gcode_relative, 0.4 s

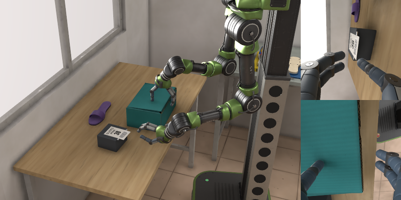R 433 2 141, 0 0 -100, -98 22 0, 97, tips 0 -60 145, 12 54 146, -12 54 147. L 509 276 115, 92 -31 -22, -21 7 -97, 22, tips 0 20 145, 12 -19 147, -12 -19 147. Base. Camera 268 1844 1255, 11 -85 -51, -99 -12 0

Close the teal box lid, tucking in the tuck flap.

T1 G91 G1 X-0.2 Y0.6 Z-4.1 A0.0 B0.0 C0.0 S89.2
T1 M100 (thumb) 0.0 3.3 0.2
T2 G91 G1 X0.0 Y0.0 Z0.0 A0.0 B0.0 C0.0 S22.3
